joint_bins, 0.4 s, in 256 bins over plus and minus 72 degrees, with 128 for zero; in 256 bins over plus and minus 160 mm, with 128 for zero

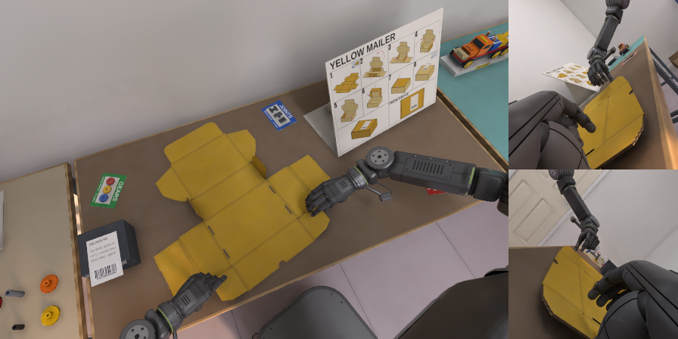R joints 4 54 -35 94 126 -52 -101, 368 -181 32, 7 51 -86, 12 85 51, 49, tips 13 9 104, 18 70 106, 3 71 105, -10 71 102, -23 72 92. L joints -1 46 -26 95 115 -57 -95, 369 160 32, 8 -52 -85, -11 85 -52, 32, tips 13 -8 104, 13 -70 106, 5 -36 63, -8 -33 56, -18 -32 50. Torso joints 773. Base. Camera 245 107 793, 39 -25 -89, -58 -81 -3

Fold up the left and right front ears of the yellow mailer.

129 126 126 129 125 130 130 157 128 128 128 128 128 128 128 128 128 128 128 128 128 128 128 129 126 126 130 125 131 131 101 128 128 128 128 128 128 128 128 128 128 128 128 128 128 128 128 128 128 128
